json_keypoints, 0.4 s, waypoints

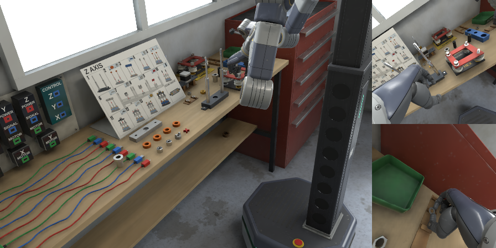R 501 -456 7, 0 0 -100, 0 -100 0, 4, tips 18 33 106, 19 60 108, 7 44 66, -10 40 59, -21 40 53. L 293 45 132, -1 -18 -98, -100 4 0, 18, tips 15 -24 124, 15 -70 126, 6 -44 74, -10 -40 66, -21 -39 59. Base. Camera -366 1196 698, 56 -65 -51, -79 -61 -8
{"right": {"points": [501.2, -455.8, 127.2, 500.9, -444.4, 7.2, 500.8, -468.3, 7.3], "thumb": [17.8, 32.8, 106.1], "index": [18.5, 59.6, 108.1], "middle": [6.7, 43.7, 66.5], "ring": [-9.6, 40.4, 59.0], "little": [-21.3, 40.0, 53.4]}, "left": {"points": [293.7, 66.4, 249.6, 273.6, 46.1, 131.5, 311.4, 44.4, 131.5], "thumb": [15.2, -24.0, 124.3], "index": [15.1, -69.7, 125.6], "middle": [6.5, -43.9, 74.4], "ring": [-9.8, -40.1, 65.9], "little": [-21.5, -39.3, 59.2]}, "base": [0.0, 0.0, 0.000]}

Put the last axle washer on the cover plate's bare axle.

{"right": {"points": [477.6, -409.8, 157.2, 476.6, -399.7, 37.2, 479.3, -421.8, 37.3], "thumb": [17.7, 33.7, 105.0], "index": [18.3, 56.0, 106.1], "middle": [6.7, 43.9, 66.7], "ring": [-9.7, 41.3, 58.6], "little": [-21.3, 40.6, 54.0]}, "left": {"points": [294.4, 66.2, 249.7, 274.1, 46.0, 131.7, 311.6, 44.4, 131.5], "thumb": [15.4, -23.9, 124.4], "index": [15.0, -69.4, 125.5], "middle": [6.4, -44.0, 74.7], "ring": [-9.9, -40.3, 65.7], "little": [-21.3, -39.4, 59.2]}, "base": [0.5, -0.3, 0.000]}
